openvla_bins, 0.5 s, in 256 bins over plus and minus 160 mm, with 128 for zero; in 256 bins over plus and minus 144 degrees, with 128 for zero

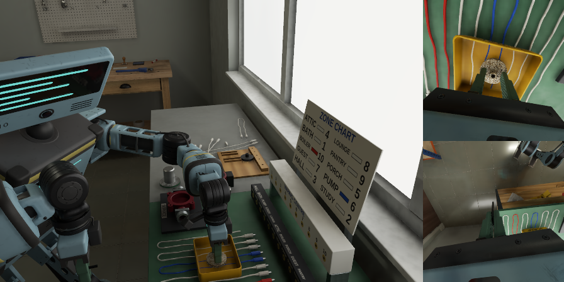R -253 267 692, 3 92 40, -26 -38 89, 4. L 15 330 1012, 4 92 39, -15 -38 91, 32. Base. Camera 737, -4 -92 -40

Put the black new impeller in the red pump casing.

128 128 128 128 128 128 1 135 77 132 128 128 128 74 128 128 128
